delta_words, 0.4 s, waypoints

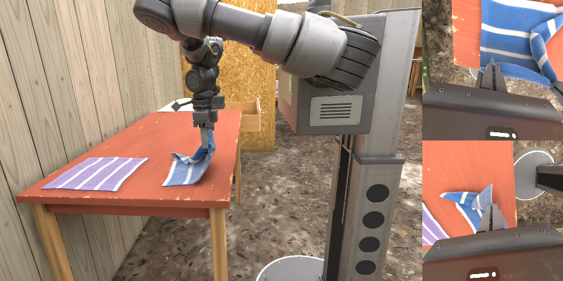R -17 260 945, 0 100 0, 99 0 -14, 3. L -36 278 803, 0 100 0, 13 0 99, 4. Base. Camera 1207, -2 32 95, 100 6 0

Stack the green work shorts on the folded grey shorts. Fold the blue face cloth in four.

R right 0 tipaway 0 close 3 L right 0 close 3 B500500500
